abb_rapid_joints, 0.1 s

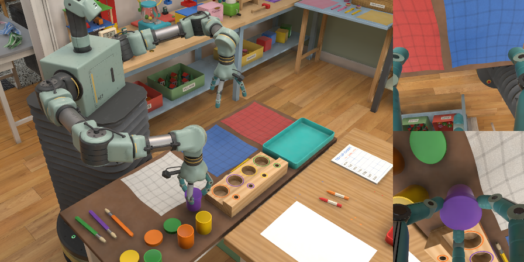R joints 93 35 -98 80 -118 101 92, 580 -228 79, 0 0 -100, -19 98 0, 51, tips 0 -31 146, 31 19 146, -29 17 146. L joints 105 41 -94 94 -117 116 -76, 520 232 202, 0 0 -100, 0 -100 0, 142, tips 0 82 147, 71 -41 147, -71 -41 147. Torso joints 260. Base. Camera 962 -1068 1009, -33 74 -59, 92 40 -1
T_ROB_R: MoveAbsJ [92.6,34.8,-97.9,79.7,-118.2,101.1,92.3], vmax, fine, tool0;
T_ROB_R: g_MoveTo 51.5;
T_ROB_R: Set_thumb [0.0,-31.0,145.8];
T_ROB_R: Set_index [31.2,18.9,146.1];
T_ROB_R: Set_middle [-29.1,17.0,145.7];
T_ROB_L: MoveAbsJ [105.4,41.3,-94.4,94.2,-117.1,116.4,-75.9], vmax, fine, tool0;
T_ROB_L: g_MoveTo 142.1;
T_ROB_L: Set_thumb [0.0,82.0,146.6];
T_ROB_L: Set_index [71.1,-41.0,146.5];
T_ROB_L: Set_middle [-71.1,-41.0,146.5];
Set_torso [260.4];
Set_base [0.0,0.0,0.0];

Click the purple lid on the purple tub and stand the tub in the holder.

T_ROB_R: MoveAbsJ [95.5,34.8,-98.1,79.9,-117.3,103.7,91.0], vmax, fine, tool0;
T_ROB_R: g_MoveTo 36.8;
T_ROB_R: Set_thumb [0.0,-8.1,136.8];
T_ROB_R: Set_index [-0.3,1.9,131.1];
T_ROB_R: Set_middle [0.4,1.3,131.5];
T_ROB_L: MoveAbsJ [105.4,41.3,-94.4,94.3,-117.1,116.4,-75.9], vmax, fine, tool0;
Set_base [0.1,0.1,0.0];
